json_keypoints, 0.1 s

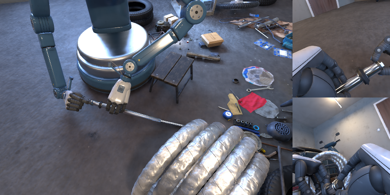R 469 -172 162, 37 90 -23, 71 -11 70, 6, tips 12 48 175, 23 88 177, 9 64 89, -14 61 79, -31 60 72. L 504 -57 137, -6 -37 -93, -94 32 -7, 23, tips 21 -43 177, 29 -88 178, 6 -87 177, -18 -86 172, -40 -87 155. Camera 1190 78 1002, -64 8 -77, 15 99 -3
{"right": {"points": [425.2, -279.9, 189.0, 459.9, -170.2, 152.7, 478.4, -173.1, 170.9], "thumb": [11.9, 48.5, 175.0], "index": [23.3, 88.0, 176.5], "middle": [9.3, 63.7, 89.0], "ring": [-14.1, 61.1, 79.1], "little": [-31.1, 59.6, 71.9]}, "left": {"points": [511.0, -12.4, 248.6, 483.8, -49.9, 135.9, 524.5, -63.8, 138.9], "thumb": [21.2, -43.2, 176.5], "index": [29.5, -88.0, 177.8], "middle": [6.0, -87.3, 177.4], "ring": [-17.7, -86.2, 172.3], "little": [-39.5, -86.6, 155.2]}}

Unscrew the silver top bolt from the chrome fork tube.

{"right": {"points": [425.0, -280.9, 190.5, 461.5, -171.1, 156.9, 475.7, -173.4, 170.8], "thumb": [20.9, 70.7, 167.9], "index": [26.0, 67.5, 169.0], "middle": [8.5, 63.2, 89.5], "ring": [-14.6, 61.2, 79.0], "little": [-30.4, 59.3, 72.4]}, "left": {"points": [512.2, -12.6, 247.3, 491.9, -52.5, 135.1, 518.4, -61.5, 137.0], "thumb": [22.6, -70.1, 167.6], "index": [29.4, -76.8, 174.4], "middle": [6.4, -79.1, 174.3], "ring": [-17.3, -82.3, 171.0], "little": [-39.5, -86.5, 155.2]}}
